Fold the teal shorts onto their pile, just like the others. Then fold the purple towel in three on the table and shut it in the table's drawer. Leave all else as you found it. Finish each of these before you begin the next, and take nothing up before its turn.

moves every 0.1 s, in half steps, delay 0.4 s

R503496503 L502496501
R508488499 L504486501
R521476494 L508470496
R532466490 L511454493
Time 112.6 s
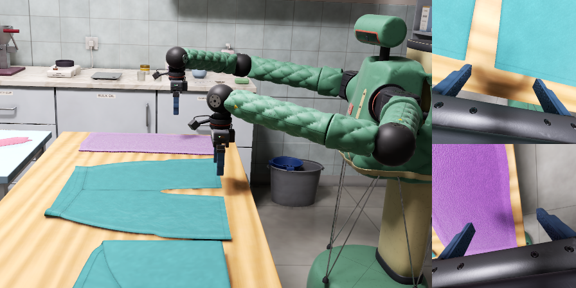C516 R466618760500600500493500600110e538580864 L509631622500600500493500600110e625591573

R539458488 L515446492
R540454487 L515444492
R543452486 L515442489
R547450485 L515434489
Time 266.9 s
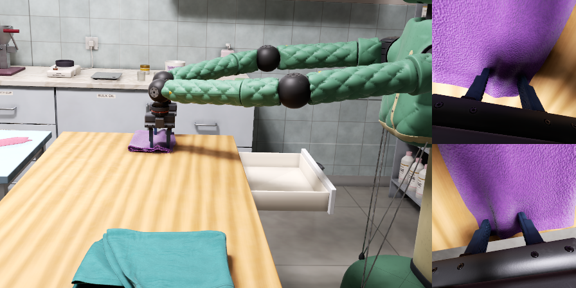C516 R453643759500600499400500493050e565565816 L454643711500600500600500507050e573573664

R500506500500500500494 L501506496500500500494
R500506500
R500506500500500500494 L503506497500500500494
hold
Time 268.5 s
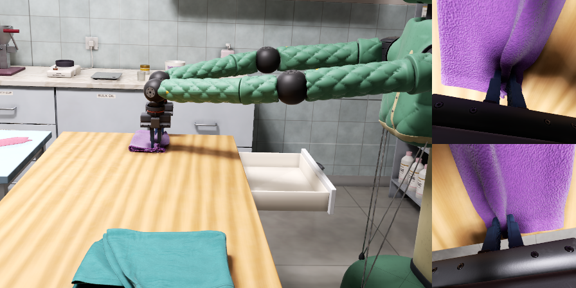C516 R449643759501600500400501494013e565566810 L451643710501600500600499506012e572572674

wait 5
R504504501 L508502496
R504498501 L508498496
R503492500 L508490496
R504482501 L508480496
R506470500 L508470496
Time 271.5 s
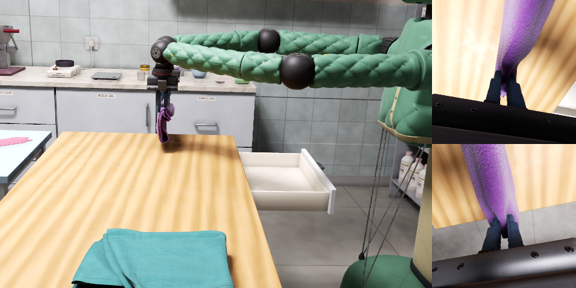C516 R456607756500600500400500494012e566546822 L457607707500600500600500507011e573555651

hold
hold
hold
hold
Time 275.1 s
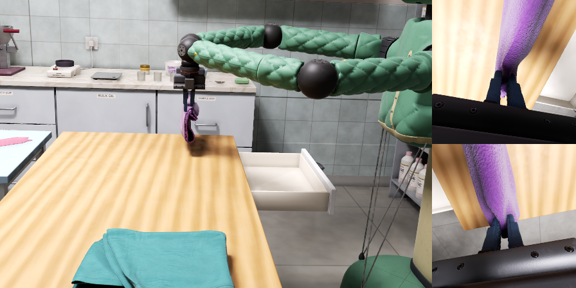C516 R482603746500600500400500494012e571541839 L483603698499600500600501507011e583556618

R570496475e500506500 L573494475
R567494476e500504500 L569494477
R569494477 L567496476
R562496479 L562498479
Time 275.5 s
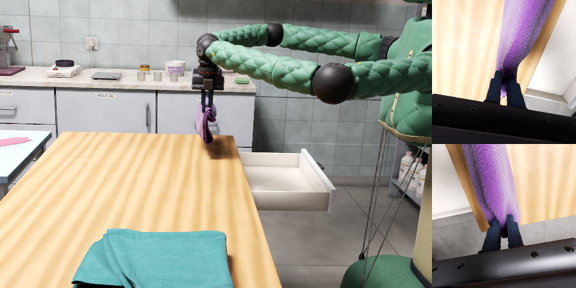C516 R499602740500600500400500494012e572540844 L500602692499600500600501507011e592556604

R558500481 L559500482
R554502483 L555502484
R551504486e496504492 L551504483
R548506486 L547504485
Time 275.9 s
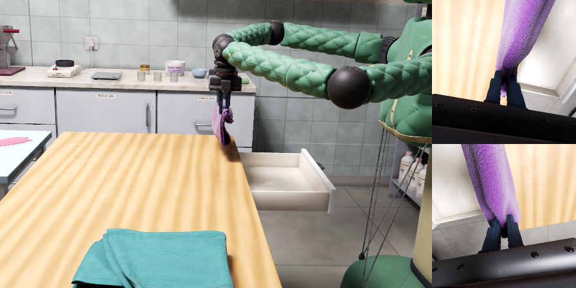C516 R513602735500600500400500494012e574539847 L515602686500600500600500507011e600557592

R544506488 L543506486e516506484
R540508489 L540508489e514506486
R535510490 L536510491e512510489
R528516492 L529514493e509516492
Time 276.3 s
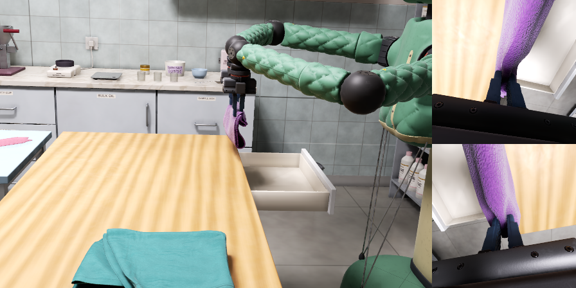C516 R525603731500600500400500494012e574539847 L527603682500600500600500507011e606559584

R526516493 L525516492e508514494
R522516495 L524518494e507514495
R519520495 L521520494e504516498
R517522496 L517520496e504516498
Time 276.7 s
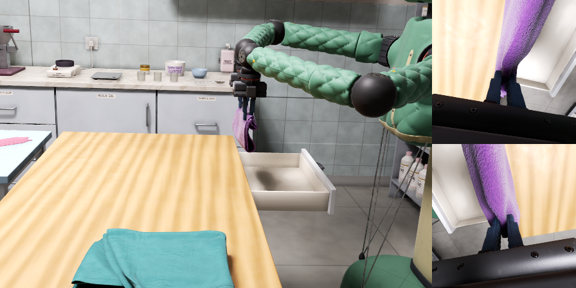C516 R533605728500600500400500494012e574539847 L535605679500600500600500507011e611559579

R515524497 L513524497e503514497
R511526499 L510526498e500514500
R508528499 L508528499
R504524498 L506524500
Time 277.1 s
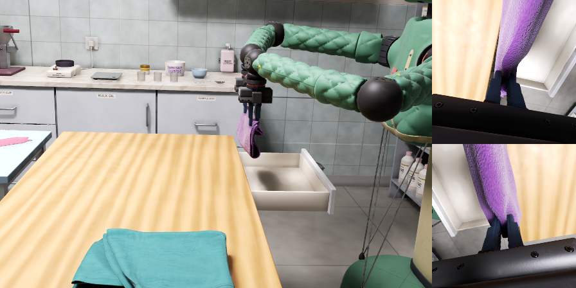C516 R538610726500600500400500494012e573541847 L540610677500600500600500507011e615561576

R506532500 L506530500
R503530500 L503530500
R502530501 L502530501
R502530501 L502530501
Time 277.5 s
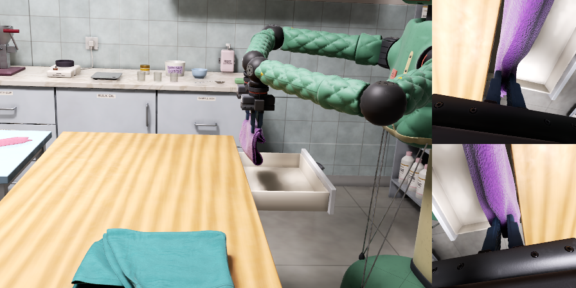C516 R540616725500600500400500494012e573545846 L542616676500600500600500507011e616564575

R500532503e495522488 L500532503
R499530502e495520488 L499530502
R499528502e495518491 L499528502
R500528503 L500528500
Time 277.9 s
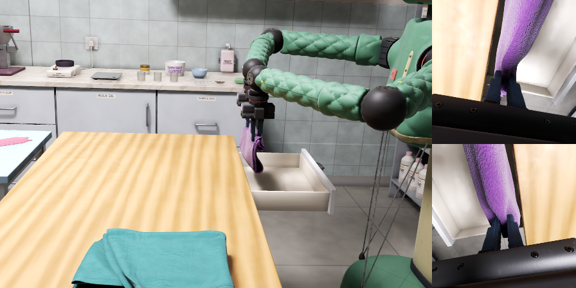C516 R540623725500600500400500494012e572549845 L542623676500600500600500507011e617567575

R499524502 L499524502
R500522503 L500520503
R500518503 L500518503
R502510501 L502510501
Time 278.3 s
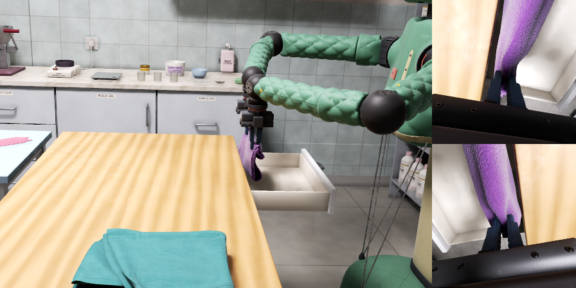C516 R540631725500600500400500494012e572552845 L542631676500600500600500507011e617570575

hold
hold
L502496501
hold
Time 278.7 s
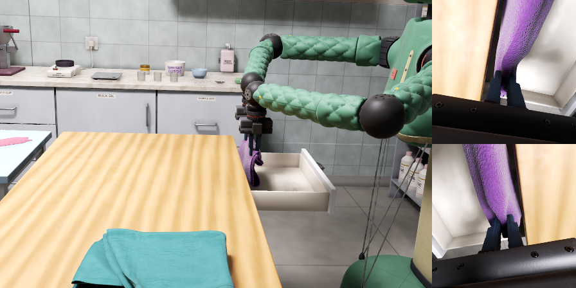C516 R539636725500600500400500494012e572555844 L541636676500600500600500507011e617573576

hold
R502496504
R500496506 L500496503
hold
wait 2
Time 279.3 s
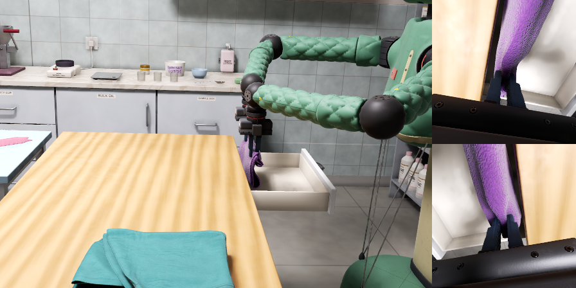C516 R540637724500600500400500494012e572555844 L541637676500600500600500507011e617573576

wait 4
R502502501 L502500501
R502506501 L502506501
R502508501 L502508501
R500508503 L502510501
R500510503 L500510503
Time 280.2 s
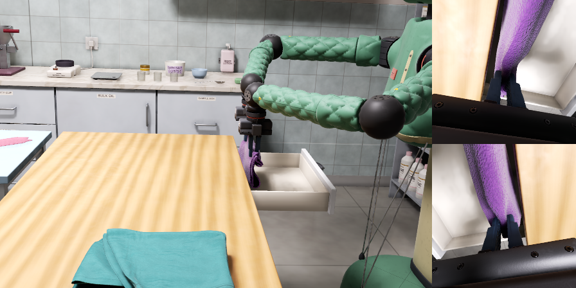C516 R539637725500600500400500494012e572555844 L541637676500600500600500507011e617573576

R502512501 L500512503
R503514503 L502512501
R503514503 L504512501
R506512502 L507512501
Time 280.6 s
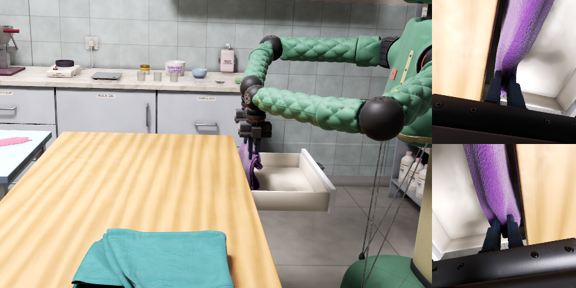C516 R539639725500600500400500494012e572557844 L541640676500600500600500507011e617574576

R507512501 L507512501
R509514502 L509514502
R512514502 L512514502
R516514503 L514514502
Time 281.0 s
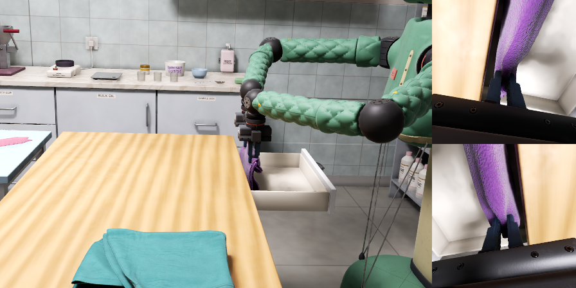C516 R539643725500600500400500494012e572559844 L541643676500600500600500507011e617576576

R516516503e498510493 L516514503
R519518503 L519516503
R520516504 L520518504e500510503
R523516504 L520518504e499504502
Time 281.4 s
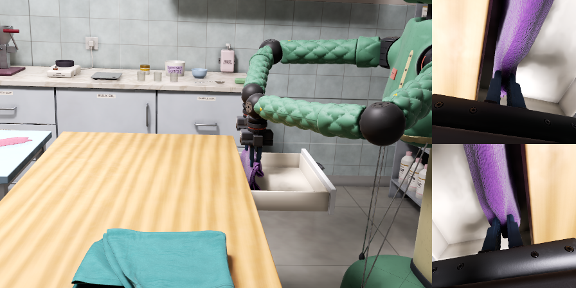C516 R541647725500600500400500494012e572561844 L543647676500600500600500507011e618577576

R523518504 L523516504e500510503
R523518504 L523516504
R521514502 L521516502
R520514504 L520514501
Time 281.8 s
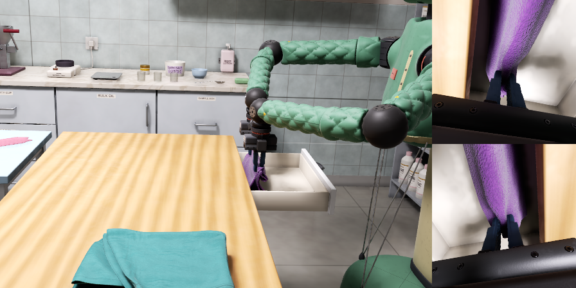C516 R545651725500600500400500494012e572562844 L546651677500600500600500507011e619579575

R516512503 L517510501
R510506503 L512504502
hold
L502498501
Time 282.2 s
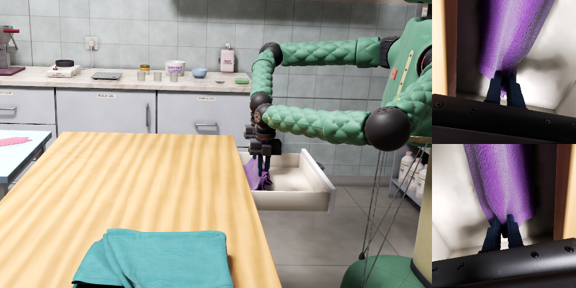C516 R550655725500600500400500494012e573564845 L551655677500600500600500507011e621580574

hold
hold
hold
R507502501 L507500501
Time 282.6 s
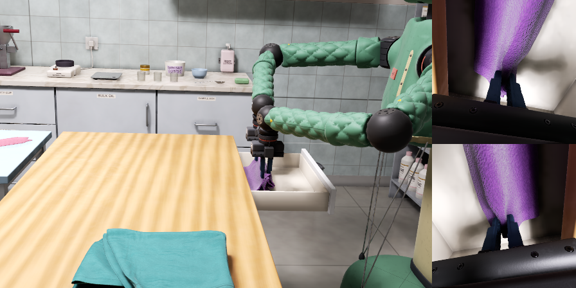C516 R551657726500600500400500494012e573566845 L553657677500600500600500507011e622581573

R513508503 L513506503
R517512504 L517512504
R519512503 L519512503
R521514502 L520514501
R521514502 L521514502
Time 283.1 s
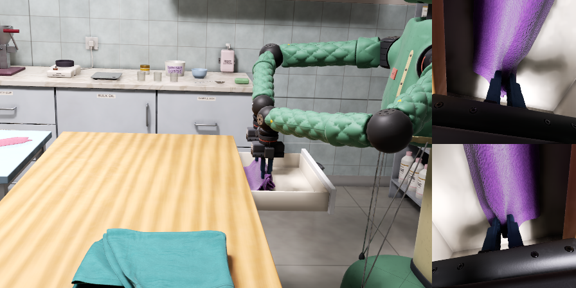C516 R552657726500600500400500494012e573566845 L553657677500600500600500507011e622582573

R521514502 L521516502
R521516502 L521516502
R519516503 L519514503
R517514504 L517512504
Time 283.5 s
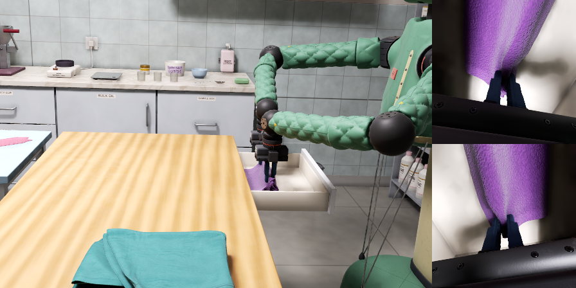C516 R556661726500600500400500494012e573568845 L557661677500600500600500507011e624583573

R516512503 L516512503
R514510502 L514510502
R512508502 L512508502
R509506502 L509506502
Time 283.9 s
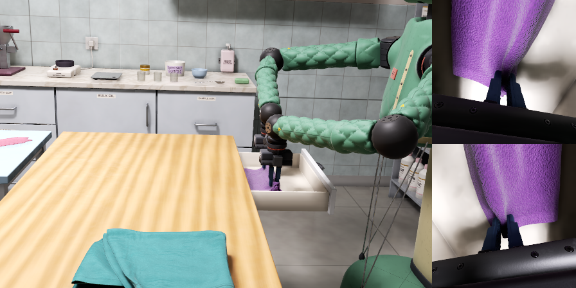C516 R560665726500600500400500494012e574571846 L561665678500600500600500507011e625585572

R507506504 L507506501
R505506504e498504493 L504504501
R503504503 L504502501
hold
